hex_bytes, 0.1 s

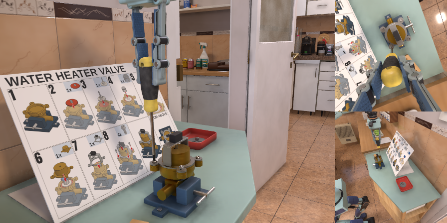R -33 52 536, 0 100 0, 71 0 -70, 31. Base. Camera 1157, -1 23 97, 100 3 0

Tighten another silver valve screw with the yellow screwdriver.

8037FD7E58058056B4D70800800800
